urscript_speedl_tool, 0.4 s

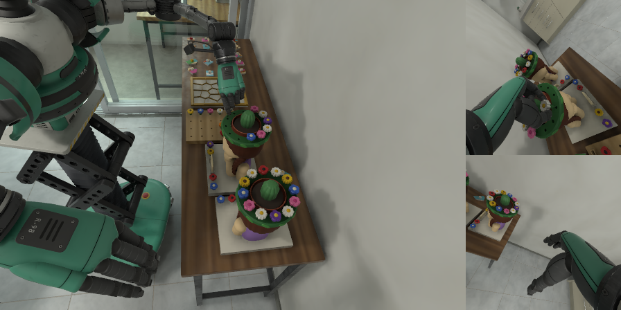R -137 359 103, 0 100 0, 100 0 -6, 96, tips 15 -12 123, 21 106 124, 4 106 125, -13 107 122, -28 104 102. L 35 520 618, 19 98 3, -14 0 99, 11, tips 16 -28 124, 16 -64 125, 7 -45 63, -10 -42 56, -22 -41 51. Base. Camera 814, 7 77 63, 100 -10 0

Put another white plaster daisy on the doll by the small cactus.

speedl(in_tool([0.000, 0.000, 0.000, 0.00, 0.00, 0.00]), a=5) # right
rq_move(0) # right
set_thumb([0.000, 0.000, 0.000]) # right
set_index([0.000, 0.000, 0.000]) # right
set_middle([0.000, 0.000, 0.000]) # right
set_ring([0.000, 0.000, 0.000]) # right
set_little([0.000, 0.000, 0.000]) # right
speedl(in_tool([0.005, 0.000, 0.022, 0.00, 0.00, 0.00]), a=5) # left
rq_move(255) # left
set_thumb([0.000, 0.000, 0.000]) # left
set_index([0.000, 0.000, 0.000]) # left
set_middle([0.000, 0.000, 0.000]) # left
set_ring([0.000, 0.000, 0.000]) # left
set_little([0.000, 0.000, 0.000]) # left
set_base([0.000, 0.000, 0.000])
